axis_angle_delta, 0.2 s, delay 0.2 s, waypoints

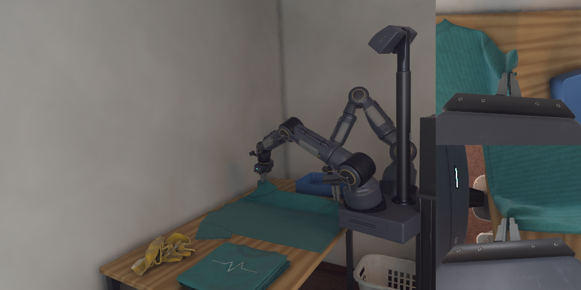R 294 -14 848, -22 19 -96, 95 25 -17, 5. L 710 70 898, 33 -23 -91, -4 -97 24, 4. Base. Camera -644 1426 1404, 78 -60 -15, -62 -78 -8

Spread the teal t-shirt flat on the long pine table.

right position: -0.6 2.6 0.7; rotation: -0.93 0.34 0.11 5.1; gripper: 0.7
left position: -1.2 4.4 1.4; rotation: -0.69 0.29 0.67 5.4; gripper: 0.6
base: 0.1 0.0 0.0
